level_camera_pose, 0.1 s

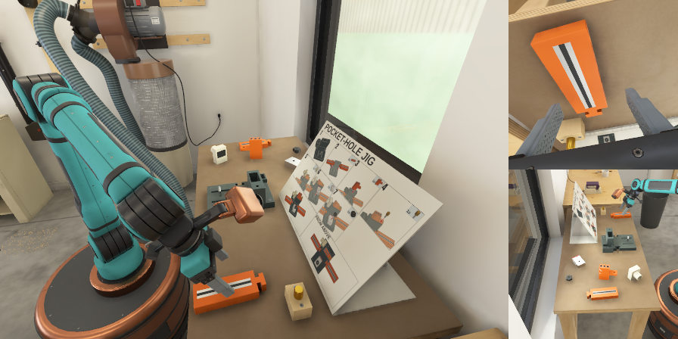R -81 451 336, 44 89 10, -23 0 97, 80. Camera 512, -2 50 86, 100 4 0
R480613334544589510477500597080

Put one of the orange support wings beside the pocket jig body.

R477614330543589511476500597080
